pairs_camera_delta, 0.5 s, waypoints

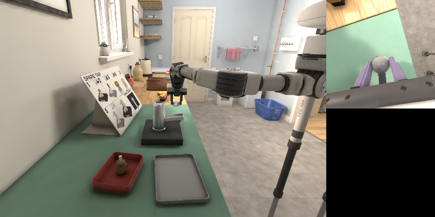R 79 -37 1046, 1 76 66, 100 3 -5, 41. Camera 383, 1 -94 -34

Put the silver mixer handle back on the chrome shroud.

position x=-23 y=-73 z=-89 rotation rx=+0.4 ry=-36.9 rz=-13.4 grip=-10
